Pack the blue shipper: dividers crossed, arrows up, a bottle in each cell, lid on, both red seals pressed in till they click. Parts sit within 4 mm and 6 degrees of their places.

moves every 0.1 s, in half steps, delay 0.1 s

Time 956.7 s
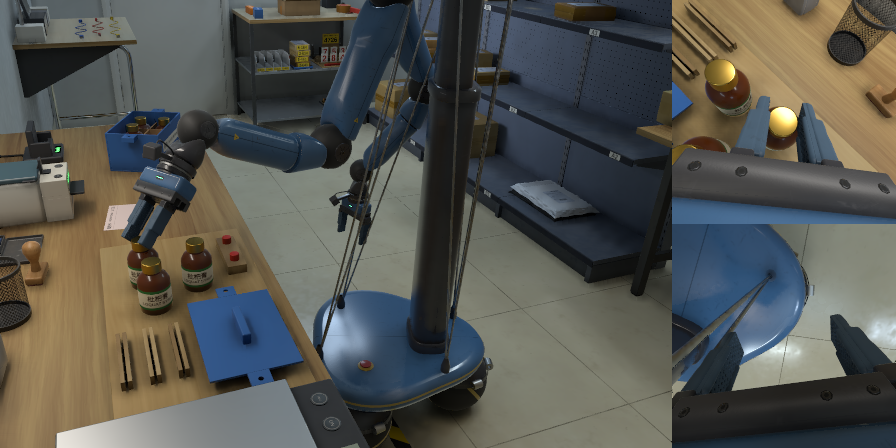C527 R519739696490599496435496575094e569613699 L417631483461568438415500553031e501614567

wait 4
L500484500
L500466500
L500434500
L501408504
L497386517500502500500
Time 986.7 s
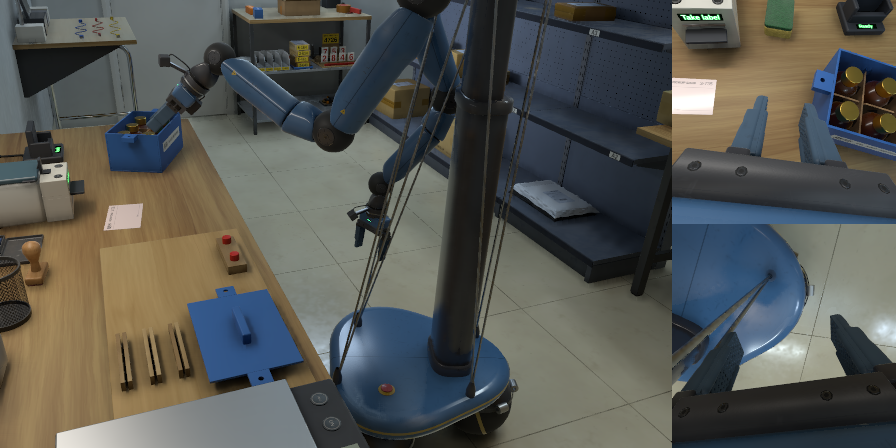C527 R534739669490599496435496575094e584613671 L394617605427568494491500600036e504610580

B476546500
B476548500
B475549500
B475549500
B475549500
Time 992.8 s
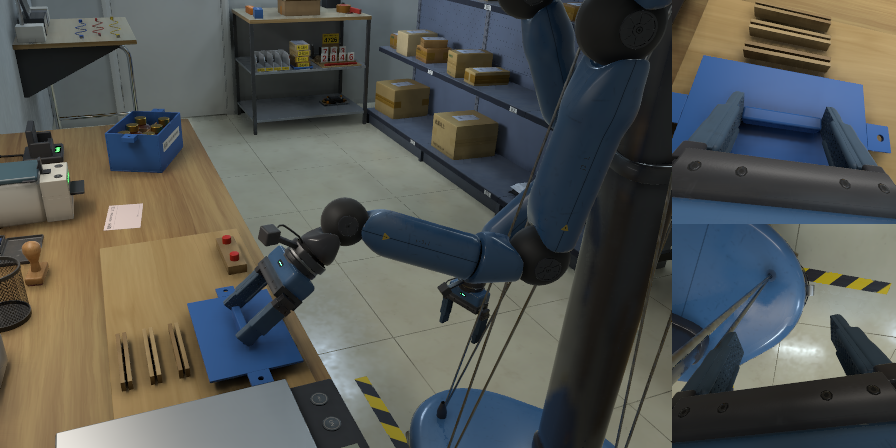C527 R586739571490599496434496575094e636613573 L466645446428564473464500593079e586622465

hold
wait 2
L500486500
L500466500
L500436500
L500412500
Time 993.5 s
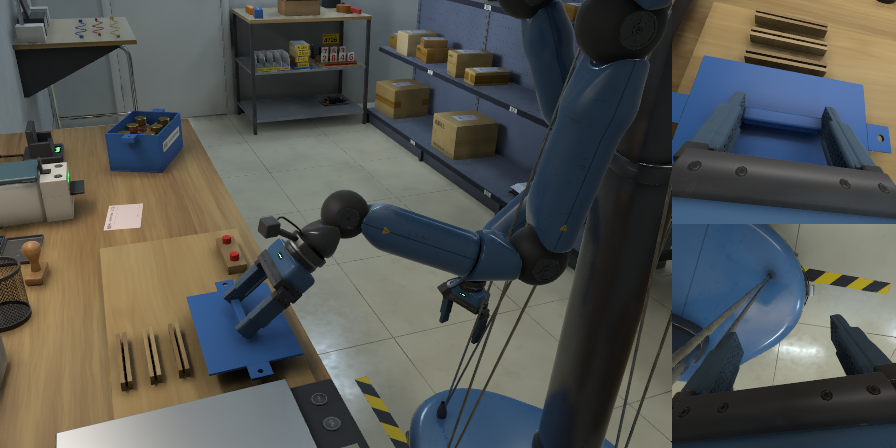C527 R586739571490599496434496575094e636613573 L466640445429564473464500593079e586622464

L500398500
L500400500
L498422501
L498452501
L500478500
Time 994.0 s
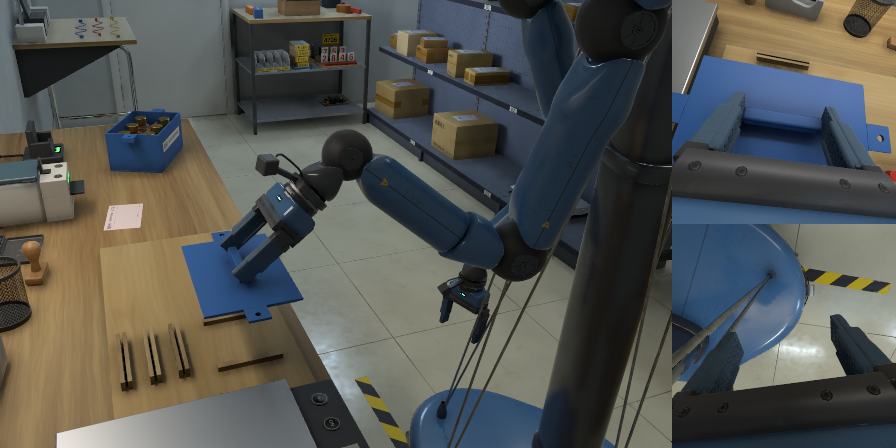C527 R586739571490599496434496575094e636613573 L466616446429564473464500593079e577620464

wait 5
L500500500
hold
hold
hold
B500499500
B502494500
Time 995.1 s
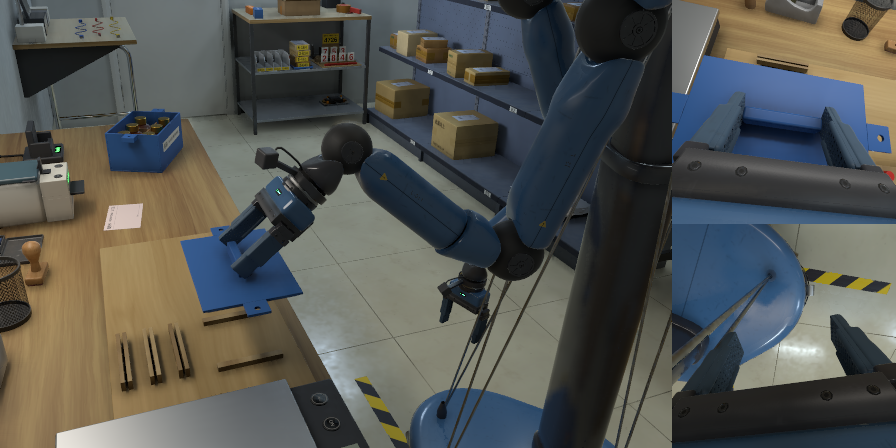C527 R586739571490599496434496575094e636613573 L466615446428564473464500593079e575619464

B505487500
L499498503 B508480500
B510473500
B512466500
B514461500
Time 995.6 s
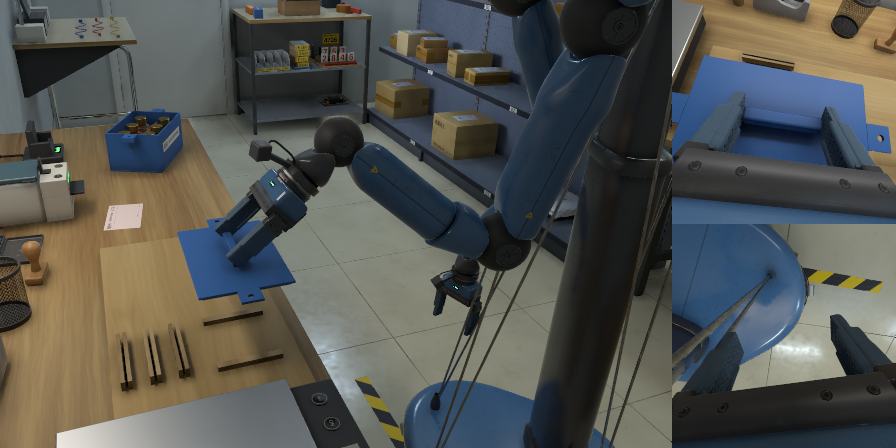C527 R582739580490599497434496575094e633613581 L462615455428564473464500593079e572619472

B516456500
B518451499
B520447499
B522443500
B523439500
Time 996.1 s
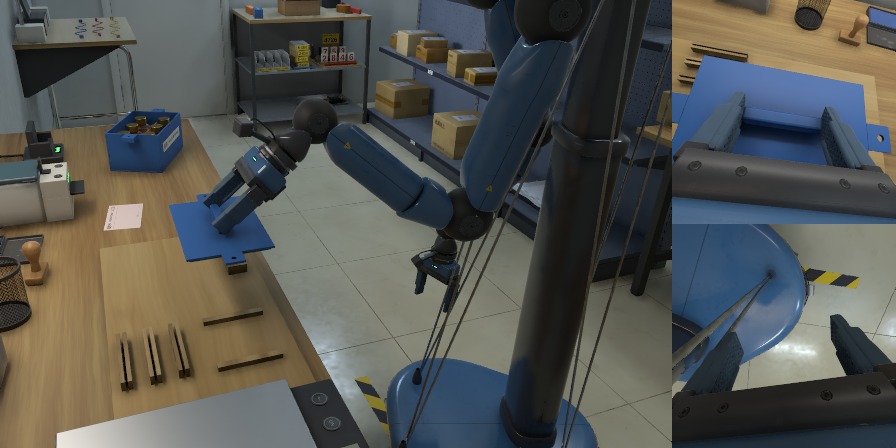C527 R572739607490599497435496576094e623613606 L452615482428564473464500593079e562619497

B523437500
B523435500
B524434500
B525433499
B525434499
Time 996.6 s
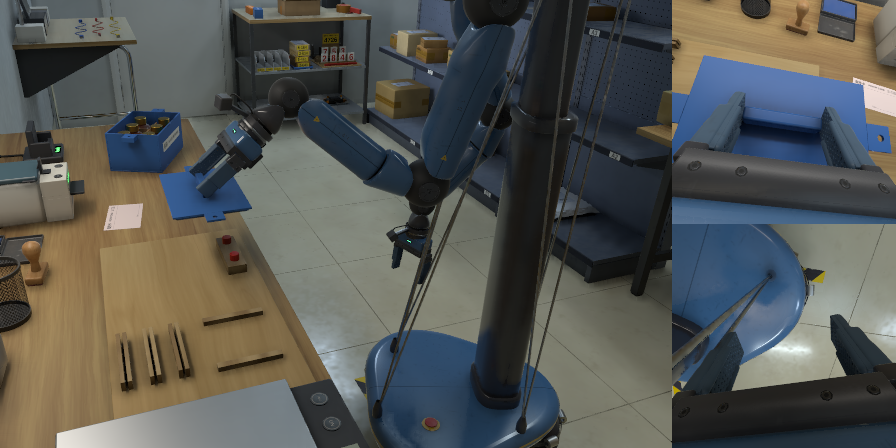C527 R559739642490599497435496576094e610613641 L438615517428564473464500593079e549619532

B524435500
B523437500
B522439500
B522442499
B520446500
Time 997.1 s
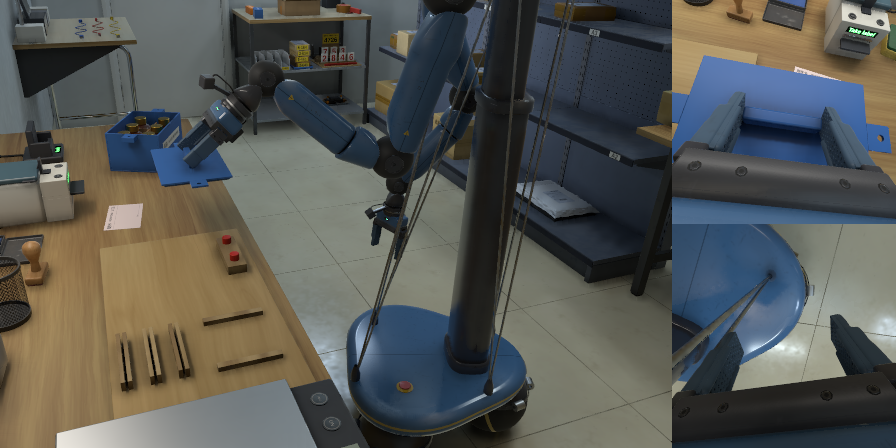C527 R545739677490599496435496576094e596613677 L424615553428564473464500593079e535619568

B518450500
B517454500
B515460499
B513466500
B510472500
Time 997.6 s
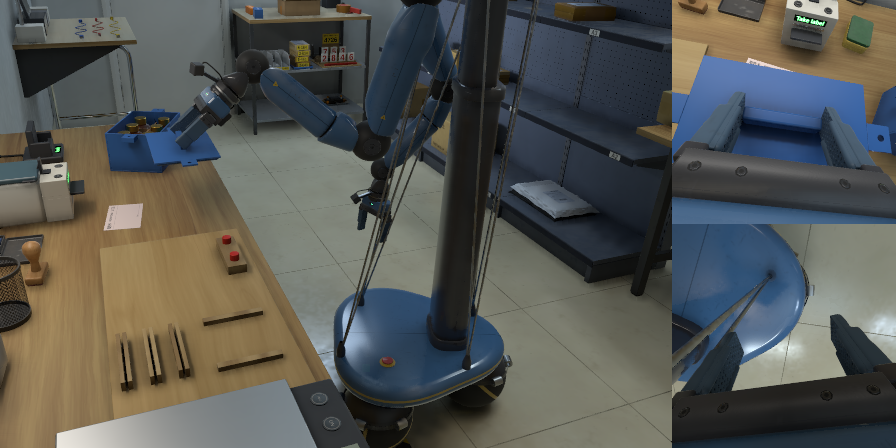C527 R535739703490599496435496576094e586613703 L414615579428564473464500593079e525619594

B508479500
B505485500
B503492500
hold
hold
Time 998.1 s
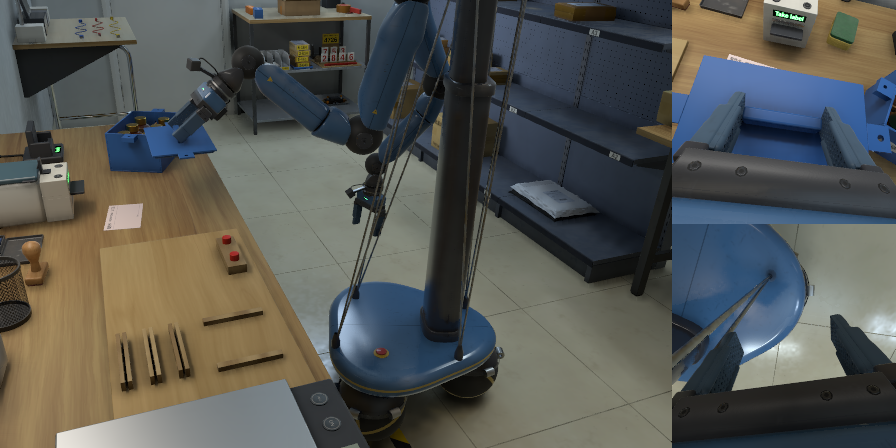C527 R532739712490599496435496576094e582613714 L410615587428564473464500593079e521619605

hold
hold
hold
hold
hold
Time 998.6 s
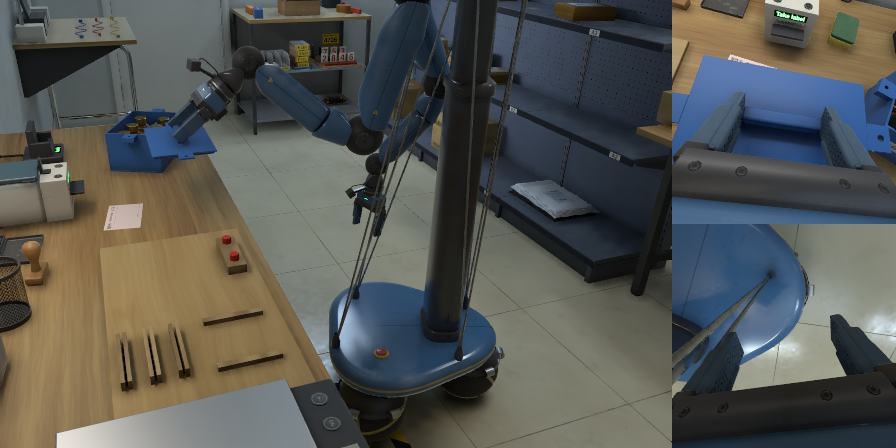C527 R532739711490599497435496576094e582613714 L411615587428564473465500593079e521619605

hold
hold
L495496511500502500500
L489494527500504500500
L479490551500510500500
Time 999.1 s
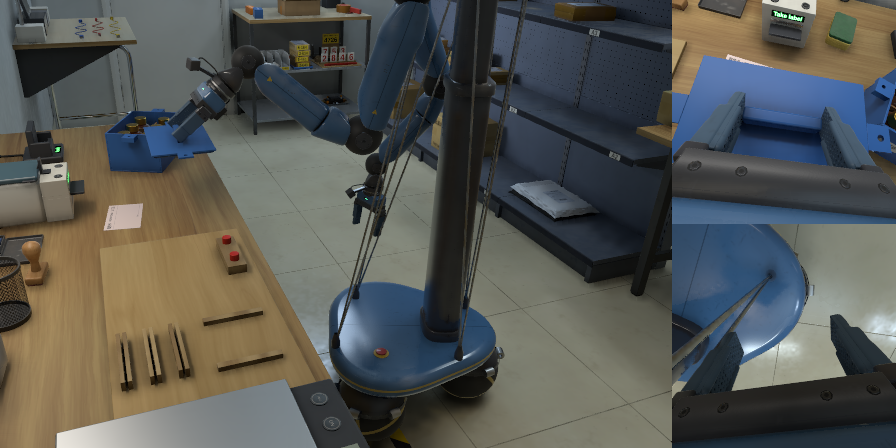C527 R532739711490599497435496576094e582613714 L410615588428564474465500594079e520619605

L467488572500514500500
L456486594500518500500
L452486609501522502500
L449488616501522502500
L449492616500522500500
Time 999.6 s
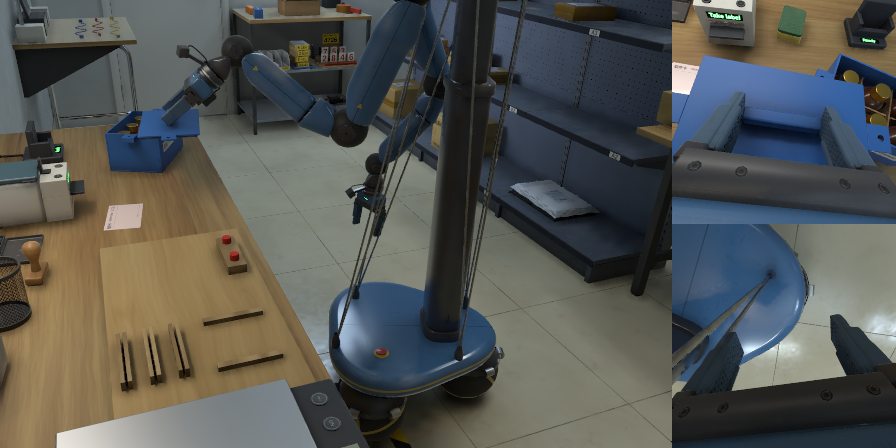C527 R532739711490599497435496576094e582613714 L399612612425564485481500598079e512616610

L449498616500524500500
L451502612501524502500
L459504599501520502500
L467506582501516502500
L476504556500512500500
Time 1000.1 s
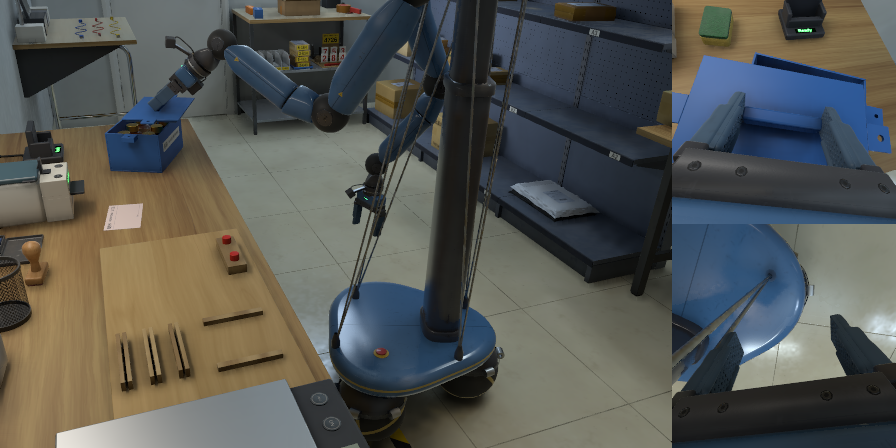C527 R532739711490599497435496576094e582613714 L386612641423564500500500600079e500610619

L485502535500508500500
L492502520
L497500509
hold
hold
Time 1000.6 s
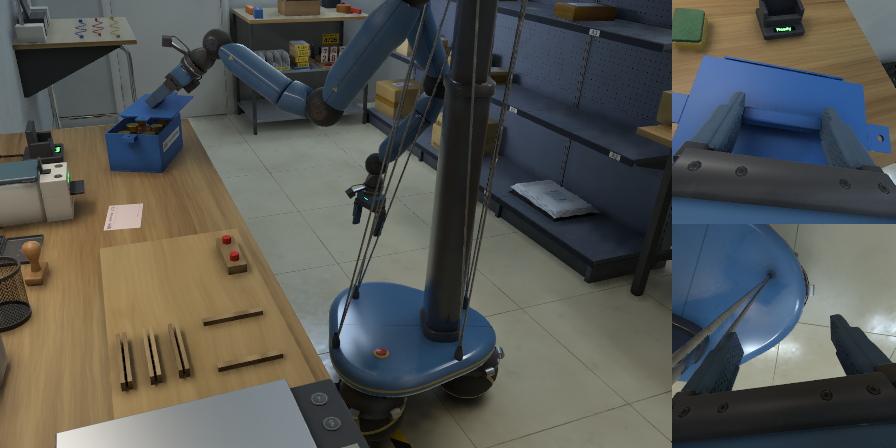C527 R532739711490599497435496576094e582613714 L383613649423564504505500600079e497608622

hold
L486506500
L468514503
L456518504
L453524503
L468526503
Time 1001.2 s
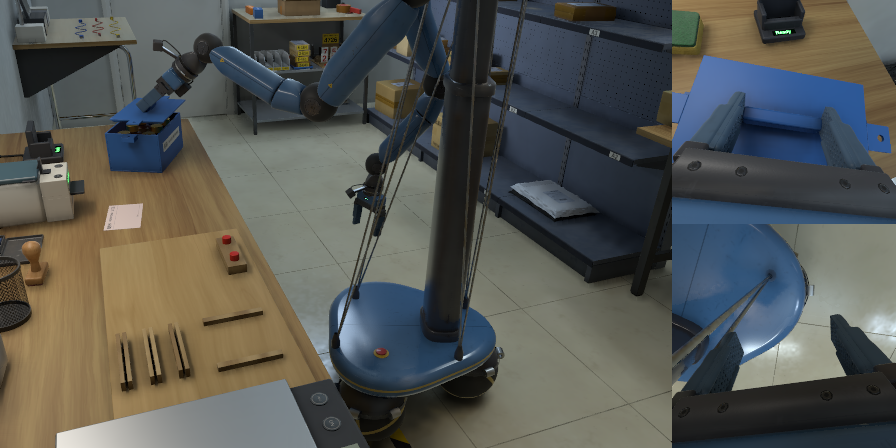C527 R532739711490599497435496576094e582613714 L375617649423564504505500600079e493605623

L487528502
L497524499
L500520500
L501518502
L501514502
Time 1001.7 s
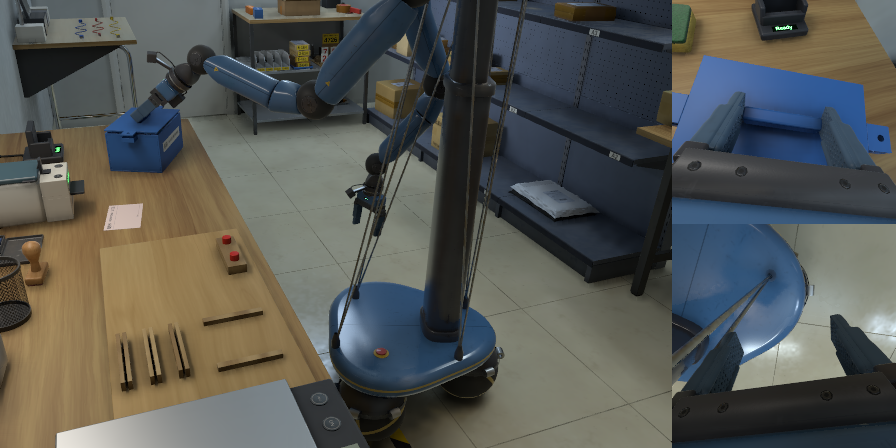C527 R532739711490599497435496576094e582613714 L372624650423564504505500600079e491603623

hold
L502504499
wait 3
L500502500500500500513
hold
hold
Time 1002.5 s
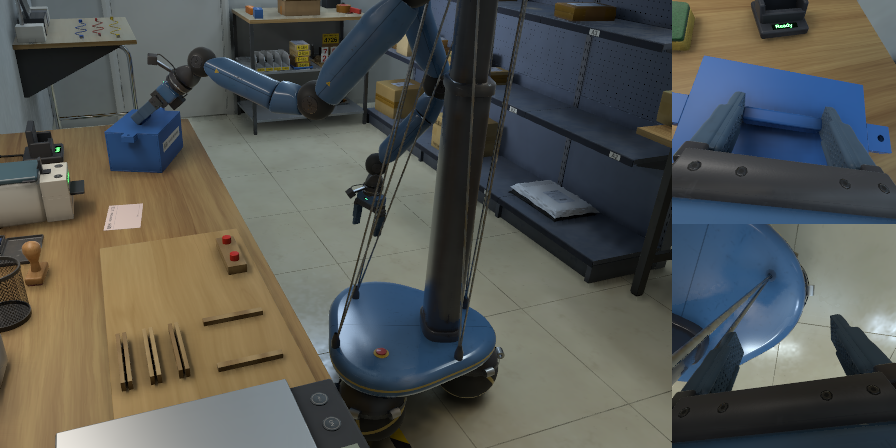C527 R532739711490599497435496576094e582613714 L372625650423564504505500600080e491604623

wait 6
L500498500
hold
hold
hold
L500484500
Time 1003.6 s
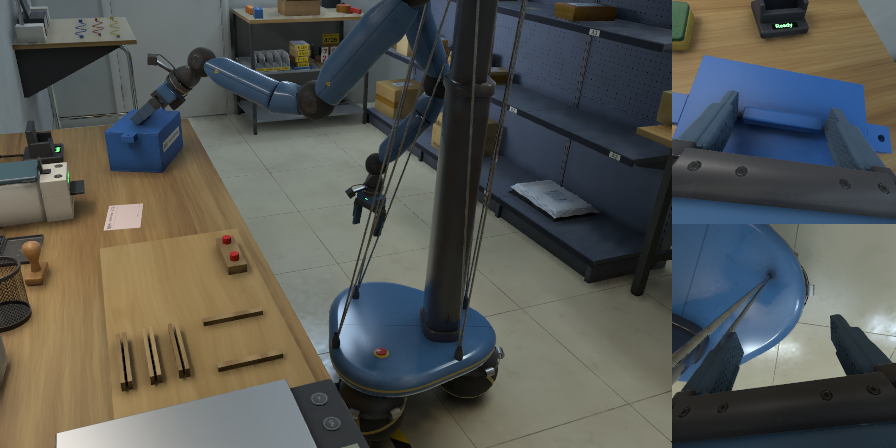C527 R532739711490599497435496576094e582613714 L372625650423564504505500600092e491604623

L500466500
L503442498500498500500
L508428490500496500460
L522442468500492500460
L538468442499484498460
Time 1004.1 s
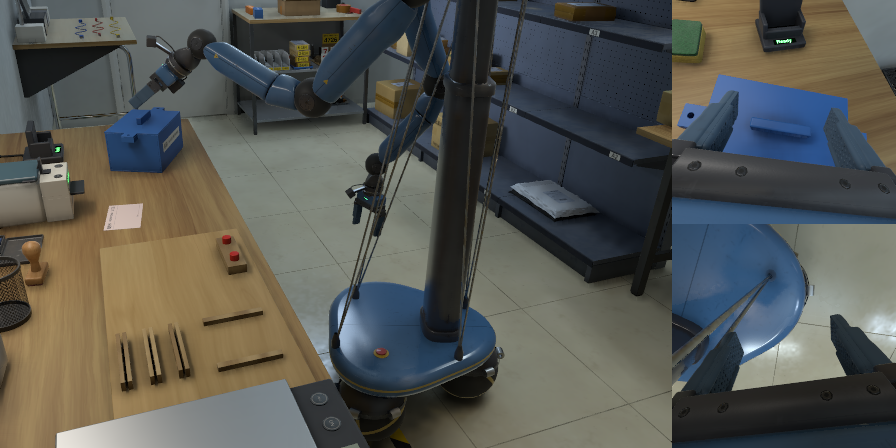C527 R532739711490599496435496576094e582613714 L373612648423564502503500600092e489602624

L557484414499476498500
L568490394500470500460
L575496384500468500466
L579498382500468500500
L579498382500466500500
